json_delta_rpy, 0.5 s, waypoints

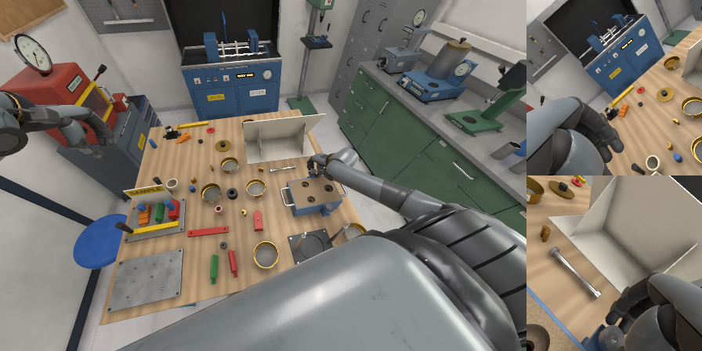R 504 -458 960, 0 1 -100, 100 0 0, 36, tips 17 20 123, 26 72 124, 6 73 124, -13 40 66. L 545 215 1347, 1 0 -100, -97 26 -1, 26, tips 16 -25 124, 25 -68 124, 6 -68 125, -13 -40 67. Base. Head -22 54. Camera 116 -29 1647, 54 -22 -81, -38 -92 0

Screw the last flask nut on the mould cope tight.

{"right": {"position": {"x": 0.0, "y": -0.4, "z": 1.1}, "rotation": {"roll": -0.1, "pitch": -0.5, "yaw": 34.9}, "grip": 0.34, "thumb": {"thumb_x": 0.0, "thumb_y": 3.0, "thumb_z": 0.0}, "index": {"index_x": 0.0, "index_y": -2.0, "index_z": 0.0}, "middle": {"middle_x": 0.0, "middle_y": -2.0, "middle_z": 0.0}, "ring": {"ring_x": -0.2, "ring_y": -0.2, "ring_z": -0.7}}, "left": {"position": {"x": 1.3, "y": 0.7, "z": -0.6}, "rotation": {"roll": 0.0, "pitch": 0.1, "yaw": 0.0}, "grip": 0.28, "thumb": {"thumb_x": 0.1, "thumb_y": 0.1, "thumb_z": 0.0}, "index": {"index_x": -0.1, "index_y": -0.1, "index_z": 0.0}, "middle": {"middle_x": 0.0, "middle_y": -0.1, "middle_z": 0.0}, "ring": {"ring_x": 0.0, "ring_y": 0.0, "ring_z": 0.1}}}
